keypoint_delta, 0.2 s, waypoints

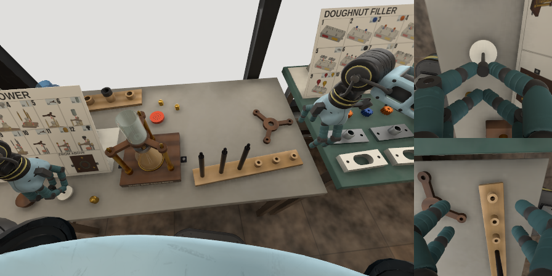R 322 466 311, 0 100 0, 9 0 -100, 75, tips 19 -46 131, 19 45 131, -19 46 131, -19 -46 131. L -446 544 164, 0 100 0, -7 0 100, 9, tips 19 12 130, 19 -13 130, -19 -6 128, -19 6 128. Base. Camera 619, 0 85 52, 100 0 0

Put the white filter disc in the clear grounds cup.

R500500500500500495500500504t500500500i500501500m500500500r500500500 L508468504501500491500500508t500491497i500514494m500507497r500493497 B500500500
